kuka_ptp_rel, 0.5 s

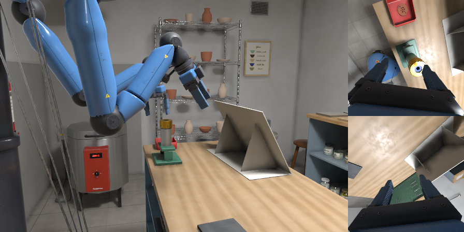R joints 11 2 140 -11 -110 43, 452 -329 315, 46 -28 -84, 81 52 27, 70. L joints -23 23 97 0 -112 -130, 540 19 225, 13 -5 -99, 44 -89 10, 90. Torso joints 825. Base. Camera -271 -896 414, 70 70 -17, 70 -71 -1

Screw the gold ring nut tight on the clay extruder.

R: PTP_REL {A1 0.11, A2 0.04, A3 -0.13, A4 0.08, A5 0.06, A6 -0.04}
L: PTP_REL {A1 5.30, A2 -6.07, A3 10.48, A4 -0.10, A5 0.77, A6 4.36}
L: GRIP(92.6)
